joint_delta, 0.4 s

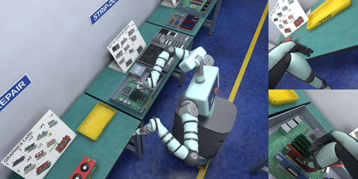R joints 130 14 -92 85 105 -94 132, 491 161 101, 0 0 -100, 100 -3 0, 18, tips 12 24 105, 18 55 106, 3 55 105. L joints -44 68 72 138 100 -96 78, 318 489 112, 0 0 -100, -87 -50 0, 81, tips 13 10 103, 18 -89 104, 3 -90 105. Torso joints 143. Base. Camera -15 1029 1511, 32 -50 -80, -88 -47 -6

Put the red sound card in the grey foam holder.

R488491492500478512508501t500499500i500500500m500500500 L500499500500500501499500 B500500500
